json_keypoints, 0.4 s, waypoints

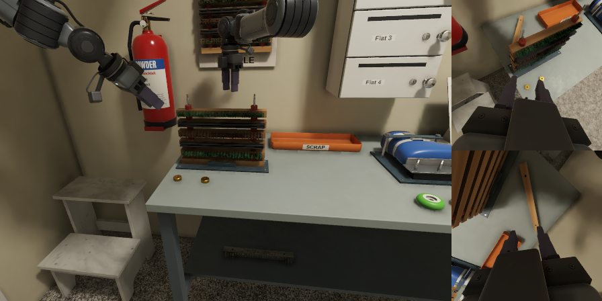R 414 -23 248, 0 1 -100, 71 71 1, 42. L 115 161 257, 51 -43 -74, -64 -77 0, 41. Base. Camera -514 -140 402, 90 14 -41, 14 -99 -3
{"right": {"points": [414.7, -24.0, 368.2, 392.2, -44.8, 248.0, 436.4, -0.8, 248.3]}, "left": {"points": [53.5, 212.1, 346.3, 95.5, 137.4, 256.9, 134.6, 184.3, 257.0]}, "base": [0.0, 0.0, 0.000]}

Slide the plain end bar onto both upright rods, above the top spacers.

{"right": {"points": [421.0, -24.1, 253.7, 399.8, -47.8, 133.9, 441.3, -1.3, 133.5]}, "left": {"points": [53.1, 211.8, 247.7, 95.0, 137.1, 158.3, 134.2, 183.9, 158.3]}}
